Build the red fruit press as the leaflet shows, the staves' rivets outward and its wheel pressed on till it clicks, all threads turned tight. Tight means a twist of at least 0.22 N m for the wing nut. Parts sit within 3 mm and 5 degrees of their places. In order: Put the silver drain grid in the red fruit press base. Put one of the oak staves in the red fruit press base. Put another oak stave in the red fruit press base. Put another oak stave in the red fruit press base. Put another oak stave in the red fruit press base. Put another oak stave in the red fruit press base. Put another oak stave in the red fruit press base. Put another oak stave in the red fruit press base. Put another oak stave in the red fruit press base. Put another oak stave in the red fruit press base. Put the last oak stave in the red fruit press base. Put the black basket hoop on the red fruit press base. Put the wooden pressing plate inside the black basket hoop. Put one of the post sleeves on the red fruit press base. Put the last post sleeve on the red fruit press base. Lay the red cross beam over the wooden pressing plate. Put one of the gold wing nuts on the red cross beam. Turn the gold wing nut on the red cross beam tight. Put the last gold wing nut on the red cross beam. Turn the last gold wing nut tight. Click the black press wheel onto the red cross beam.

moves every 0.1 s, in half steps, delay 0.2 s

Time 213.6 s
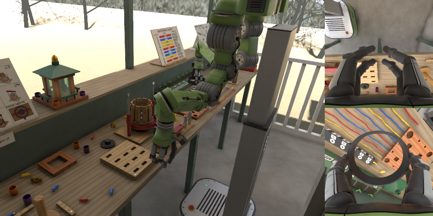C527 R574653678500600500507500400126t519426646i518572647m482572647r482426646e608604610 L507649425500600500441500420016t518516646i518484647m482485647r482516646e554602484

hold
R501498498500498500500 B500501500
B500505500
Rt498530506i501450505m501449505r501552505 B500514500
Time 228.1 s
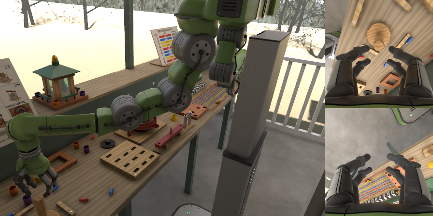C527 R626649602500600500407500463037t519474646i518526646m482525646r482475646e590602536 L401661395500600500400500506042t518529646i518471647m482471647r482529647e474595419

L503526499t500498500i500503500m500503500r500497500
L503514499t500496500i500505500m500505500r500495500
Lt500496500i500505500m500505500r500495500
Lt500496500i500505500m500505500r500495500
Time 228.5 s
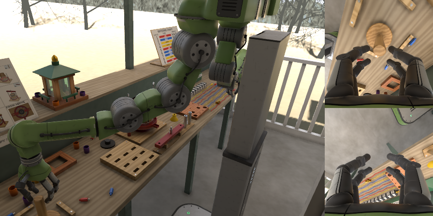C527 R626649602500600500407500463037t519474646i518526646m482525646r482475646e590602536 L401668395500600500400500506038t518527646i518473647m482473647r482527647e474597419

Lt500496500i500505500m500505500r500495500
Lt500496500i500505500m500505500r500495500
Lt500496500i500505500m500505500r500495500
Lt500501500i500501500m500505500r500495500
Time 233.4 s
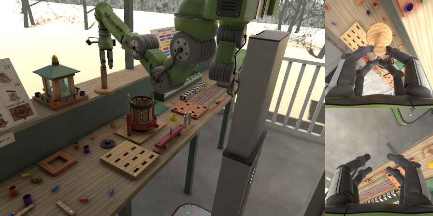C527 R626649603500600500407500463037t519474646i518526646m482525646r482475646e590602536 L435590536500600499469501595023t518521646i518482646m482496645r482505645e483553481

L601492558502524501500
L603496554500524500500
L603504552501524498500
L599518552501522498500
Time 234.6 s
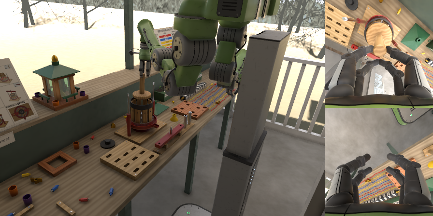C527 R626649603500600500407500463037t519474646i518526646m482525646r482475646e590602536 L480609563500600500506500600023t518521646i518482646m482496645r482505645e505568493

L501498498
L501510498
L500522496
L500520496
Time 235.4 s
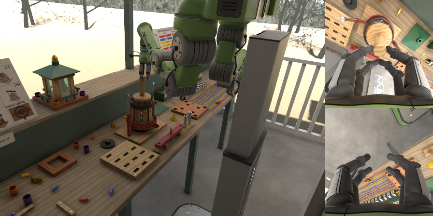C527 R626649603500600500407500463037t519474646i518526646m482525646r482475646e590602536 L480613563500600500506500600023t518521646i518482646m482496645r482505645e505571493

hold
L500498496
L499498493
hold
hold
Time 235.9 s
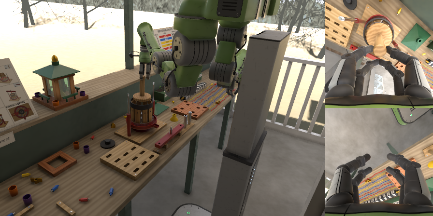C527 R626649603500600500407500463037t519474646i518526646m482525646r482475646e590602536 L480613563500600500506500600023t518521646i518482646m482496645r482505645e505571493

hold
L499508497
L497520496
L498526495
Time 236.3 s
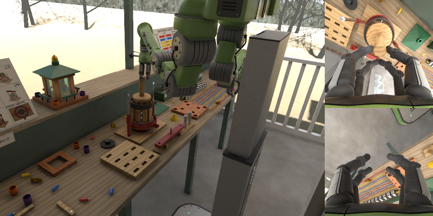C527 R626649603500600500407500463037t519474646i518526646m482525646r482475646e590602536 L480613563500600500506500600023t518521646i518482646m482496645r482505645e505571493

L500524496
L500518496
L500512496500500500500
L500510496
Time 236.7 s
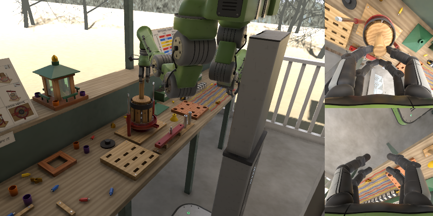C527 R626649603500600500407500463037t519474646i518526646m482525646r482475646e590602536 L479618563500600500506500600023t518521646i518482646m482496645r482505645e505575492

L502508496
L502504496
hold
hold
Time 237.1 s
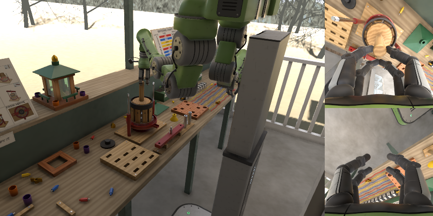C527 R626649603500600500407500463037t519474646i518526646m482525646r482475646e590602536 L479621562500600500506500600023t518521646i518482646m482496645r482505645e505577492

hold
L501512498
L501530498
L500544496
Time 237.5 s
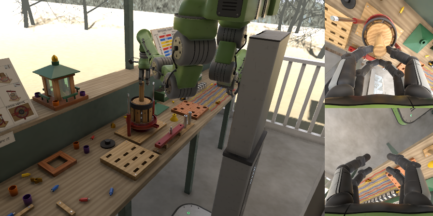C527 R626649603500600500407500463037t519474646i518526646m482525646r482475646e590602536 L479621563500600500506500600023t518521646i518482646m482496645r482505645e505577492

L500550496501500498500
L500556496
L502556496
L502554496
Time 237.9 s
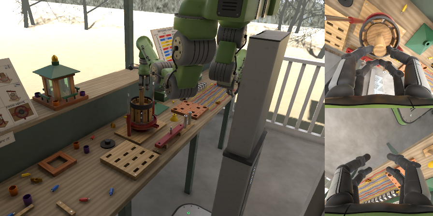C527 R626649603500600500407500463037t519474646i518526646m482525646r482475646e590602536 L479631563501600500506500600023t518521646i518482646m482496645r482505645e505582492

L502550496
L499540497
L499528497t500479491i500530485m500528482r500473483
L499512497t500493497i500511496m500510495r500490495
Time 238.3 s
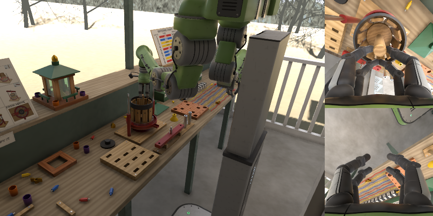C527 R626649603500600500407500463037t519474646i518526646m482525646r482475646e590602536 L479644562501600499506500600023t518521646i518482646m482496645r482505645e506589491

L502502496t500501500i500499500m500499500r500501500
Lt500501500i500499500m500499500
Lt500501500i500499500m500499500r500501500
Lt500502500i500499500m500499500r500501500
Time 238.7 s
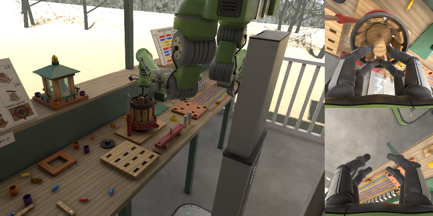C527 R626649603500600500407500463037t519474646i518526646m482525646r482475646e590602536 L479646563501600500506500600027t518523646i518480647m482494646r482507646e506590490

Lt500505500i500495500m500493500r500507500
Lt500510500i500490499m500483500r500517500
Lt500507500i500492499m500480500r500518500
Lt500503500i500496500
L500496496t500498500r500507500
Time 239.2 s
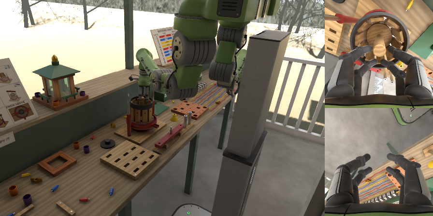C527 R626649603500600500407500463037t519474646i518526646m482525646r482475646e590602536 L479646563501600500506500600038t518529646i518475647m482487646r482515646e506590490

L500482496t500497500
L500466496t500497500i500501500
L503454495500502500500
L506456492498508499500t500498500i500502500m500502500r500498500
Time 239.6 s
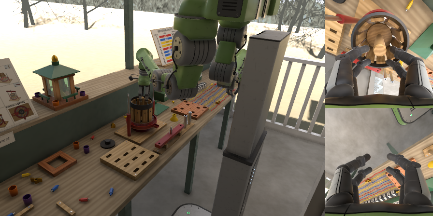C527 R626649603500600500407500463037t519474646i518526646m482525646r482475646e590602536 L479643562501600500506500600043t518530646i518471646m482472646r482528646e506589490

L515472481498522499500t500498500i500503500m500503500r500497500
L523494469500536500500t500489497i500516496m500516496r500484496
L534508457500552500500t500497500i500502500m500502500r500498500
L542514446500564500500t500491498i500513497m500512497r500488497
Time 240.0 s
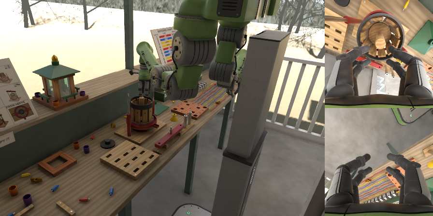C527 R626649603500600500407500463037t519474646i518526646m482525646r482475646e590602536 L481637561501600500513500599039t518528646i518473646m482473646r482527646e506587489

L548518439500572500500t500503502i500494502m500494502r500506502
L551520439500578500500
L552520437500580500500
L551522439498578499500
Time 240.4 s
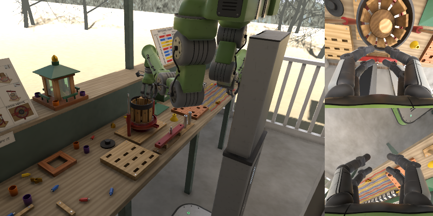C527 R626649602500600500407500463037t519474646i518526646m482525646r482475646e590602536 L490640549501600500560500580026t518522646i518480646m482480645r482519645e514592475

L546534443498572499500i500499500
L540548451500562500500
L529562463500544500500
L518570475498526499500
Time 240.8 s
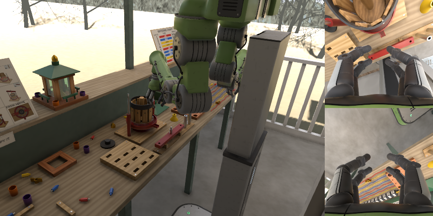C527 R626649602500600500407500463037t519474646i518526646m482525646r482475646e590602536 L500646537500600500593500537034t518525647i518475647m482475646r482524646e520596462

L509560487498514499500
L503540495
L501518498
L499506497
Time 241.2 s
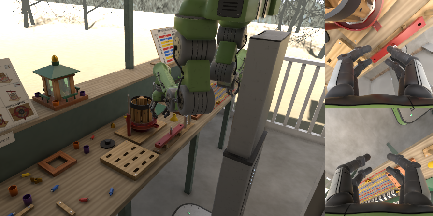C527 R626649602500600500407500463037t519474646i518526646m482525646r482475646e590602536 L503658533500600499598500521034t518525647i518475647m482475646r482524646e521600459

hold
hold
B499498500
B497490500
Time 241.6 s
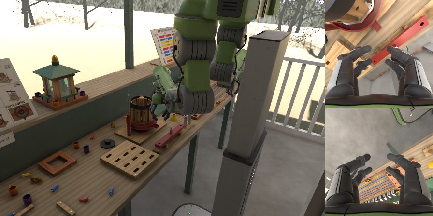C527 R626649603500600500407500463037t519474646i518526646m482525646r482475646e590602536 L503660533500600499598500520034t518525647i518475647m482475646r482524646e521601459

B493479500
B489468500
B486459500
B484451500
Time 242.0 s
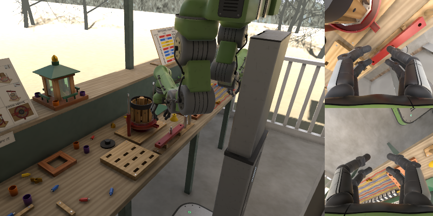C527 R628648604500600500407500463037t519474646i518526646m482525646r482475646e594602539 L506660535501600500598499520034t518525647i518475647m482475646r482524646e524601461

B482447500
B481446500
B482447500
B484451500
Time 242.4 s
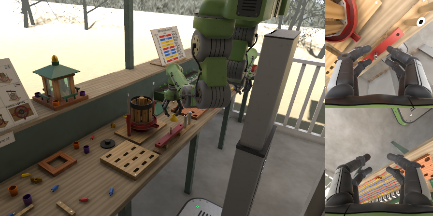C527 R646649618500600500407500463037t519474646i518526646m482525646r482475646e610602552 L523660549500600499598500520034t518525647i518475647m482475646r482524646e540601474

B486457500
B488465500
B492475501
B496486500
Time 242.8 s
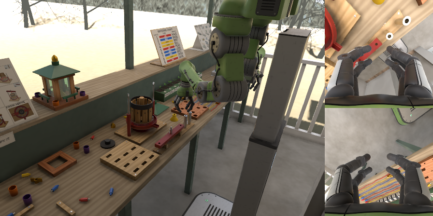C527 R663649631500600500407500463037t519474646i518526646m482525646r482475646e627602565 L540660562500600499598500520034t518525647i518475647m482475646r482524646e557601487

hold
hold
hold
hold
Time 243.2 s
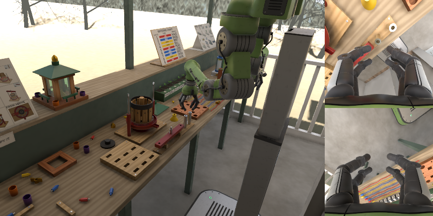C527 R669649636500600500407499463037t519474646i518526646m482525646r482475646e632602569 L546660567500600499598500520034t518525647i518475647m482475646r482524646e563601492

hold
hold
hold
hold
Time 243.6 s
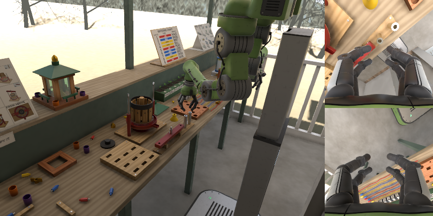C527 R668649636500600500407500463037t519474646i518526646m482525646r482475646e633602570 L546660567500600499598500520034t518525647i518475647m482475646r482524646e563601492

hold
L496500495
L497504496502500501500
L499516497
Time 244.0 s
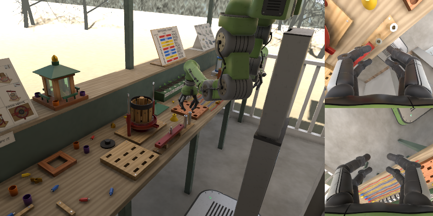C527 R669649636500600500407500463037t519474646i518526646m482525646r482475646e633602570 L546660567500600499598500520034t518525647i518475647m482475646r482524646e563601492

L501530498
L501538498
L501538498
L499534497
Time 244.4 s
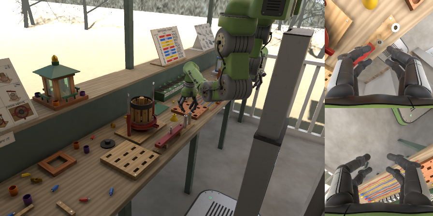C527 R669649636500600500407500463037t519474646i518526646m482525646r482475646e633602570 L545665567500600500598500520034t518525647i518475647m482475646r482524646e563603492

L500526496
L499514497
hold
hold
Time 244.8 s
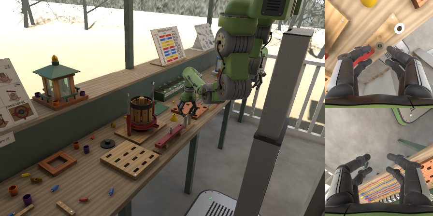C527 R669649636500600500407500463037t519474646i518526646m482525646r482475646e633602570 L545671566500600499598500520034t518525647i518475647m482475646r482524646e563605492

hold
hold
L502514496
L502530496
L501538498
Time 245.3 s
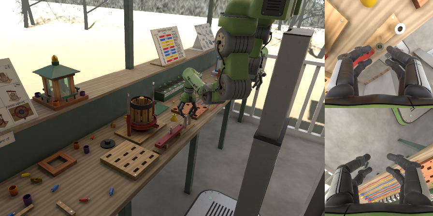C527 R669649636500600500407500463037t519474646i518526646m482525646r482475646e633602570 L545672567500600500598500520034t518525647i518475647m482475646r482524646e563605492

L501532498
L501518498
hold
hold
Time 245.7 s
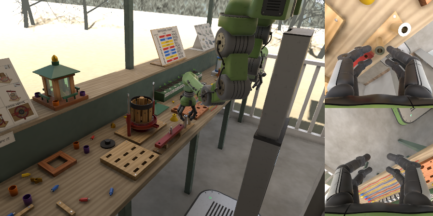C527 R669649636500600500407500463037t519474646i518526646m482525646r482475646e633602570 L545678567500600500598500520034t518525647i518475647m482475646r482524646e563607492

Lt500497500i500503500m500502500r500498500
Lt500495500i500505500m500504500r500496500
Lt500495500i500505500m500504500
Lt500495500i500505500m500504500r500496500
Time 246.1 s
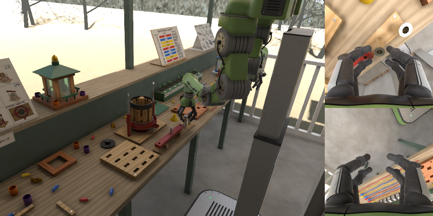C527 R669649636500600500407500463037t519474646i518526646m482525646r482475646e633602570 L546679567500600500598500520031t518523647i518476647m482476646r482524646e563607492

Lt500495500i500505500m500504500r500496500
Lt500495500i500505500m500504500r500496500
Lt500499500i500501500m500504500r500496500
Lm500504500r500496500
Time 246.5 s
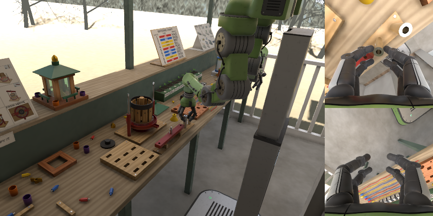C527 R669649636500600500407500463037t519474646i518526646m482525646r482475646e633602570 L546679567500600500598500520020t518517647i518481647m482481646r482519646e563607492

Li500500499m500504500r500496500
L499500497m500504500r500496500
Lm500504500r500496500
Lm500504500r500496500
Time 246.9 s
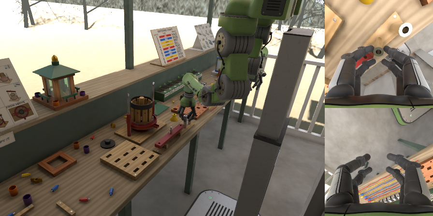C527 R669649636500600500407500463037t519474646i518526646m482525646r482475646e633602570 L546679567500600500598500520020t518517647i518481647m482486646r482514646e563607492

Lm500504500r500496500
Lm500505500r500496500
Lm500505500r500496500
Lm500505500r500496500
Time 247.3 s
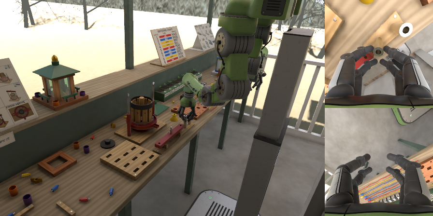C527 R669649636500600500407500463037t519474646i518526646m482525646r482475646e633602570 L545679567500600500598500520020t518517647i518481646m482491646r482509646e563607492

Lt500495498i500505498m500504498r500496498
Lt500488495i500515495m500513493r500487493
Lt500483493i500523491m500521488r500479488
Lt500483492i500524489m500522487r500478487
L501496498t500483493i500524490
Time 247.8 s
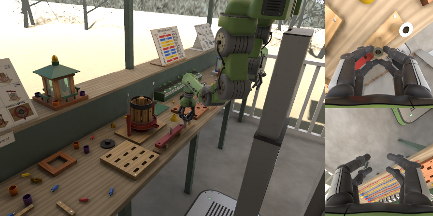C527 R669649636500600500407500463037t519474646i518526646m482525646r482475646e633602570 L545679566500600500598500520018t518515646i518482646m482494646r482506646e563607492

L501482498t500488496i500517494m500514493r500485493
L501464498t500493497i500511496m500508496r500492496
L499438497t500493497
L496418495t500492497i500512496m500510496r500490496
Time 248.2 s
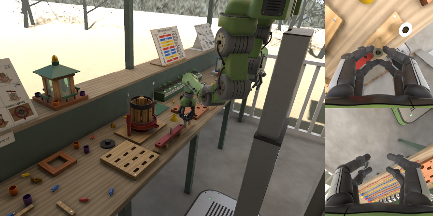C527 R669649636500600500407500463037t519474646i518526646m482525646r482475646e633602570 L546678566500600500598500520016t518515646i518482646m482495645r482506645e563607492

L486402493500496500500t500489496i500515495m500513494r500487494
L473396488500490500500t500488495i500517493m500515492r500485492
L450404478498480499500t500486494i500520492m500517491r500483491
L432416471498474499500t500485493i500522490m500519489r500481489
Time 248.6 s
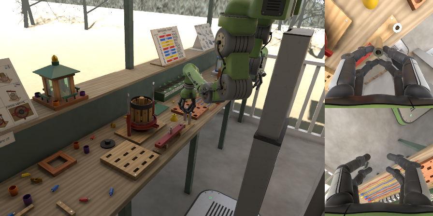C527 R669649636500600500407500463037t519474646i518526646m482525646r482475646e633602570 L544662566500600501598500521017t518515646i518482646m482495646r482506646e563602491

L419428464498468499500t500483492i500524489m500521487r500479488
L411436462497466501500m500521488
L410440461497466501500
L410440461497466501500t500484493e468474510
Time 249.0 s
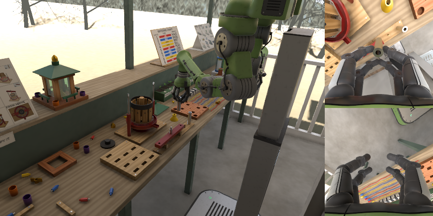C527 R669649636500600500407500463037t519474646i518526646m482525646r482475646e633602570 L531644561500600501593499538016t518514646i518483646m482495645r482506645e560595490

L410440461500464500500e464478513
L409440463500464500500e460478515
Re500502500 L408438460499464502500e459464514
L410438461497466501500
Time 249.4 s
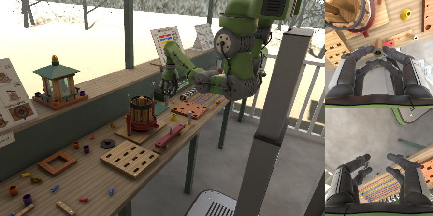C527 R669649636500600500407500463037t519474646i518526646m482525646r482475646e633602570 L513632553501600501580499560016t518514646i518483646m482495645r482506645e554590491

L410438461499466502500
L411440462499466502500
L412440460499466502500
L412440460499466502500
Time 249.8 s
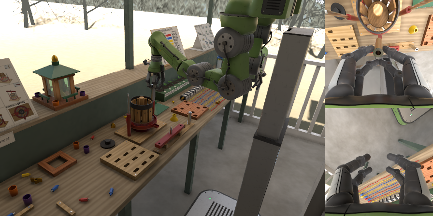C527 R669649636500600500407500463037t519474646i518526646m482525646r482475646e633602570 L491618545500600500560499580015t518514646i518483646m482495645r482506645e542579494

L422446463499470502500
L433454469502474501500
L450472476502480501500
L466488482501486503500
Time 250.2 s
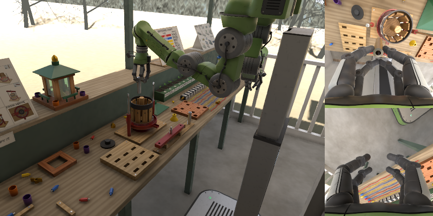C527 R668649636500600500407500463037t519474646i518526646m482525646r482475646e633602570 L475607539501600500542500591015t518514646i518483646m482495645r482506645e533571495

L483508489499492502500
L494520494e498510499
L499516497e502508501
L501506498e502504501
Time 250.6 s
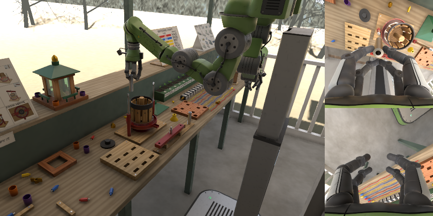C527 R668649636500600500407500463037t519474646i518526646m482525646r482475646e633602570 L467605535500600500532500595015t518514646i518483646m482495645r482506645e528569496

Le501502503
hold
hold
hold
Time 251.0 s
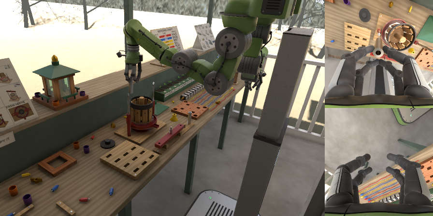C527 R669649636500600500407500463037t519474646i518526646m482525646r482475646e633602570 L467607535500600500532500595015t518514646i518483646m482495645r482506645e528570495

L492500502
L481502506497500501500
L480506508
Re500502500 L486510506e488496510
Re500504500 L493512501500500500500e496496503
